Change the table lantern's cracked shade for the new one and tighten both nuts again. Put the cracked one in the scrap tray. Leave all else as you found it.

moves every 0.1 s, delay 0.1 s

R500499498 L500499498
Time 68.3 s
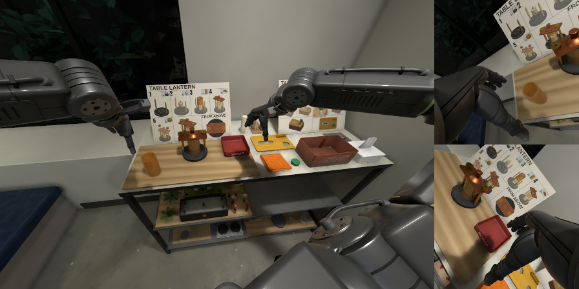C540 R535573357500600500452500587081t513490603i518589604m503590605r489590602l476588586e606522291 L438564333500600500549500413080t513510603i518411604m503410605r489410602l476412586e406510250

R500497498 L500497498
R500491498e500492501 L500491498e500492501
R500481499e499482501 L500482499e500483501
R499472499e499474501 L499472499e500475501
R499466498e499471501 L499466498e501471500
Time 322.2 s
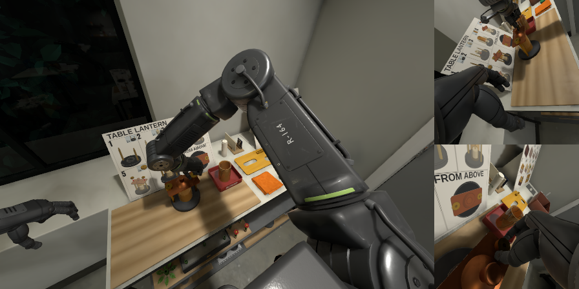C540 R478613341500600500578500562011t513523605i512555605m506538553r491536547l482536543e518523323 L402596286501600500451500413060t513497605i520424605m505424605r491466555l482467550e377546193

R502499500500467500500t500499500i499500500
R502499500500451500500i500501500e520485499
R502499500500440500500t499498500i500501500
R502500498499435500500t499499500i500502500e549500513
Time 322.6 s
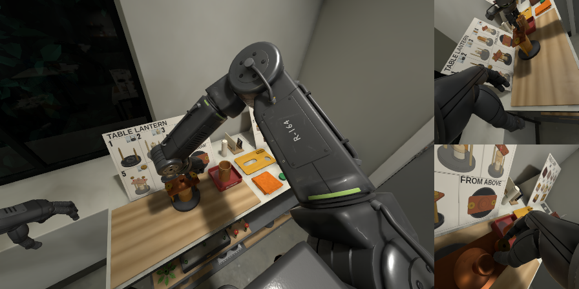C540 R478613341500600500550500587015t514520605i512557606m506538553r491536547l481536543e521520324 L402596286501600500451500413060t513497605i520424605m505424605r491466555l482467550e377546194

R502500497499433500500t499497500i500504500e570522524
R501499498499432500500i500503500e585541528
R501499500500432501500m500499504r500500502l501498502e590552522
R502499501501433502500m500500505r500499503l500499502e587556512
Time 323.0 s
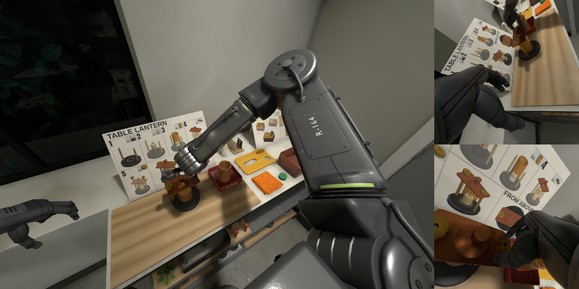C540 R477614341502600498477502597019t513517605i512561606m506538553r491536547l482535543e540523329 L402596286501600500451500413060t513497605i520424605m505424605r491466555l482467550e377546194

R503499501501433502500t500500499m500500505e576550502
R503499501501434502500m500500505r500500503l500499504e558537496
R503499501500437502500t500501500r500500503l500499503e538520494
R501498501500442502500r500500503l500500503
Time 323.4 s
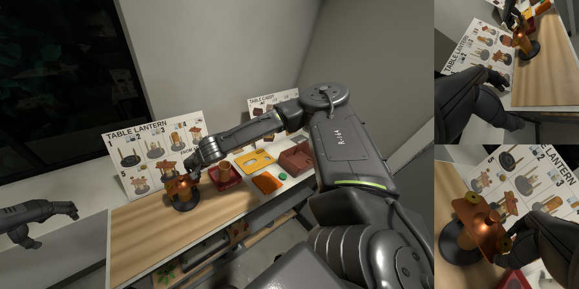C540 R477614340503600499417503556019t513517604i512561606m506537560r491535551l482534546e564539332 L402596286501600500451500413060t513497605i520424605m505424605r491466555l482467550e377546193

R500498502500446502500m500500501l501500501
R499497502500448502500r500500502l501500501
R499498502499447503500
R500498500498443502500m499500501l500500501e487529508
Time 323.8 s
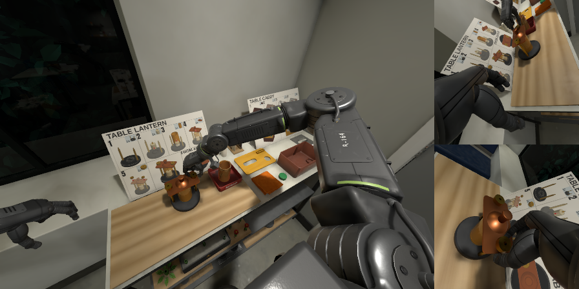C540 R478613341503600501400503498018t513518605i512561606m506537561r491535554l482533548e568541331 L402596286501600500451500413060t513497605i520424605m505424605r491466555l482467550e377546194

R500498499498438502500r500499501
R500498498499434502500m500500501
R499499498499433502500e455518510
R500499498499441501500
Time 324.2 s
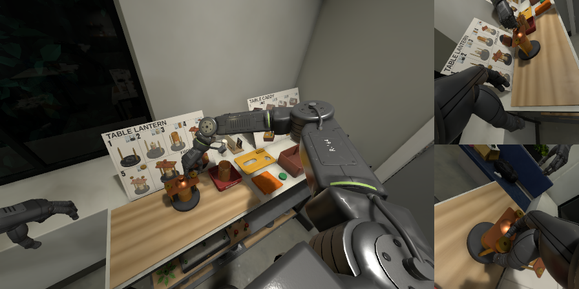C540 R478613341501600501424502435018t513518605i512561606m505537562r491534555l482533549e562550333 L402595286501600500451500413060t513497605i520424605m505424605r491466555l482467550e377546193

R500499499499451500500e455499505
R500499499499468500500
hold
hold
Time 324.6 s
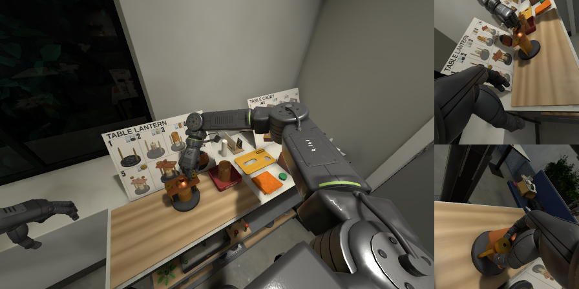C540 R478613341500600499467499406018t513518605i512561606m506537562r491534555l482533549e549552336 L402596286501600500451500413060t513497605i520424605m505424605r491466555l482467550e377546193

hold
hold
hold
R501500499501502500500t500506500i500494500l501499501
R502500499501504500500
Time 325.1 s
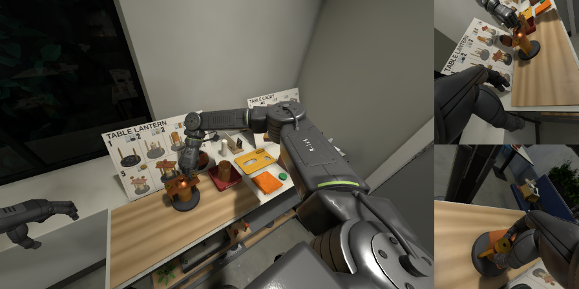C540 R477613341500600500469500405018t513518605i512561606m506537562r491534555l482533549e547552336 L402596286501600500451500413060t513497605i520424605m505424605r491466555l482467550e377546193

R502500499500507500500t500506500i500494500
R502499500500511500500t500502499i500497499e506498500
R501500500500520500500t501507498i501492498m500500499r500500499l500500499
R501500500500532500500t502512496i502487496m500500497r500500497l500500498
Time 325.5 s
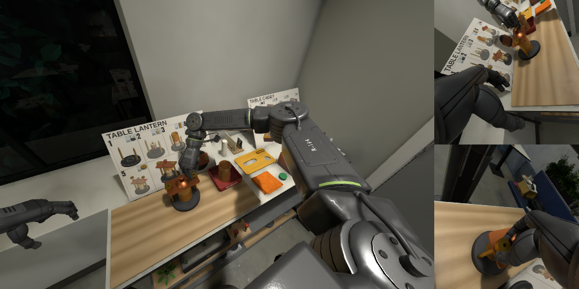C540 R478613341500600500463500407013t512522605i512558606m506537562r491534555l482532550e549551336 L402596286501600500451500413060t513497605i520424605m505424605r491466555l482467550e377546193

R501500500500547500500t502514496i502484495e537490494
R502499500501559500500m500500497l501500498
R502499500501567501500i502485496m500500497r500500498l501501498e539474489
R502499500501569501500t501512497r500500498
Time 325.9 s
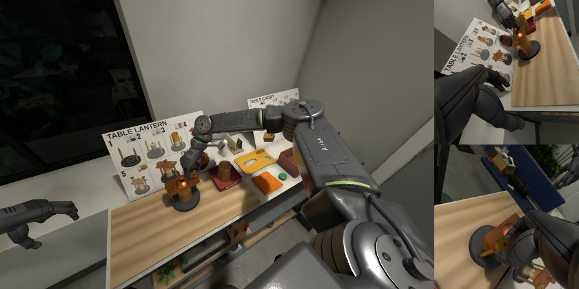C540 R477614341502600501426502432011t513524604i512557605m506537559r491534553l482533548e559549334 L402596286501600500451500413060t513497605i520424605m505424605r491466555l482467550e377546194

R501499499500561502500m500500497r500500498l500500498
R501499499500551503500
R501499499499542502500t499511497m500500498r500500498l500500498e488457491
R502499497499541501500m500500498r500501498e497485496
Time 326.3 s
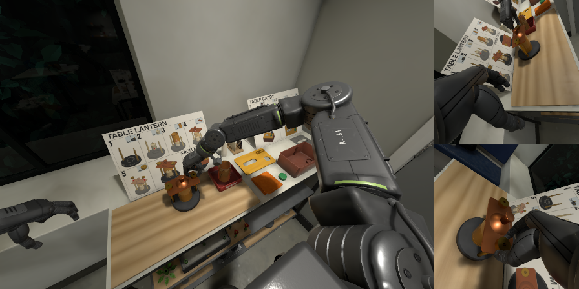C540 R477614342502600501400502497011t514524604i512557605m506537555r492534551l482533546e565536331 L402596286501600500451500413060t513497605i520424605m505424605r491466555l482467550e377546194

R501500497499548501500e509520503
R501499499501557501500e509539508
R502498502502565502500t503512497m500501499r500501498l500501499
R502498502503570502500e472521512
